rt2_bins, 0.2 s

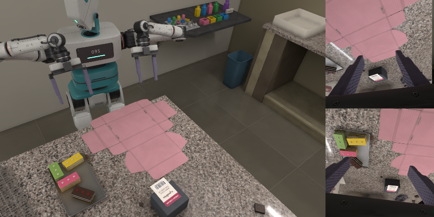R 452 -178 275, 52 7 -85, -14 99 0, 128. L 450 184 276, 53 -7 -85, 13 99 0, 70. Base. Camera 1421 -271 1044, -65 37 -67, 45 89 6

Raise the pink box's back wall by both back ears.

0 128 128 128 128 128 128 0 128 128 128 128 128 128 116 133 129 144
